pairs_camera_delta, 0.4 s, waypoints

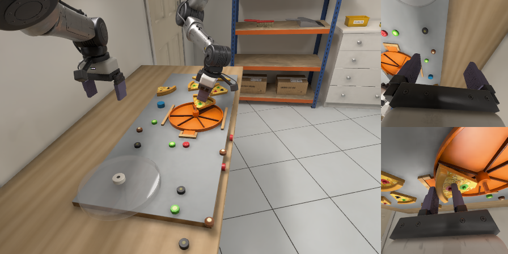R 51 -125 966, -26 72 64, -31 57 -76, 30. L -253 -102 733, 6 84 55, -95 -12 28, 94. Base. Camera 495, -6 -84 -54

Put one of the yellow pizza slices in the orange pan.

R: position x=-4 y=-17 z=-17 rotation rx=+0.3 ry=+7.2 rz=+4.1 grip=-11 | L: position x=+0 y=+0 z=+0 | base forward=+0 left=+0 turn_left=+0.0
